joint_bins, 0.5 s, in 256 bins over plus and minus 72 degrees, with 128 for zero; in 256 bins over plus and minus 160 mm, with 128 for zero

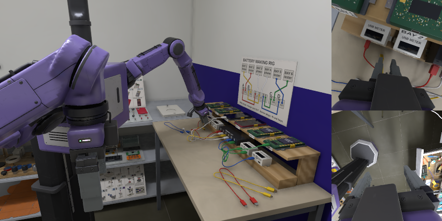R joints 135 106 75 142 -4 -159 86, 279 -360 314, 0 0 -100, 42 -91 0, 94. L joints 128 32 -32 93 26 -3 -31, 431 651 74, 25 39 -89, 61 -77 -17, 23. Torso joints 772. Base. Camera 479 -656 556, -22 93 -30, 97 22 -1

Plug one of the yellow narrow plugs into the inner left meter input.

128 128 128 128 128 128 128 255 104 111 115 112 137 103 155 62 128 128 128 128
